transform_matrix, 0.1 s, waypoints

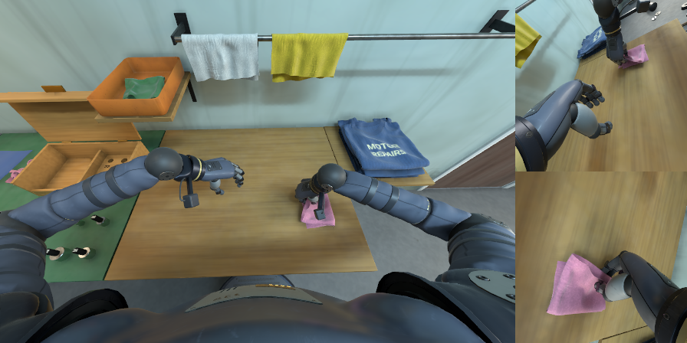R 400 -225 847, 0 -50 -87, 41 79 -46, 0, tips 15 42 122, 21 57 125, 4 56 124, -13 53 122, -27 55 109. L 407 72 973, 5 -9 -99, -44 89 -10, 44, tips 15 -17 124, 21 -76 125, 4 -76 125, -12 -77 121, -27 -79 109. Base. Head -3 54. Camera 122 -4 1454, 58 -3 -81, -5 -100 0
right matrix: -0.911 0.413 -0.004 0.400 0.359 0.787 -0.501 -0.225 -0.204 -0.458 -0.865 0.847; gripper: 0.000; thumb: 0.015 0.042 0.122; index: 0.021 0.057 0.125; middle: 0.004 0.056 0.124; ring: -0.013 0.053 0.122; little: -0.027 0.055 0.109
left matrix: -0.897 -0.440 0.049 0.407 -0.442 0.893 -0.088 0.072 -0.005 -0.100 -0.995 0.973; gripper: 0.044; thumb: 0.015 -0.017 0.124; index: 0.021 -0.076 0.125; middle: 0.004 -0.076 0.125; ring: -0.012 -0.077 0.121; little: -0.027 -0.079 0.109
base: 0.000 0.000 0.000
head: -0.049 0.951

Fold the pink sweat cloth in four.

right matrix: -0.930 0.368 0.000 0.398 0.318 0.803 -0.504 -0.223 -0.186 -0.469 -0.864 0.844; thumb: 0.016 0.052 0.118; index: 0.021 0.051 0.122; middle: 0.004 0.055 0.123; ring: -0.013 0.054 0.122; little: -0.028 0.055 0.109
left matrix: -0.894 -0.446 0.047 0.408 -0.448 0.890 -0.087 0.071 -0.003 -0.099 -0.995 0.973
head: -0.048 0.951
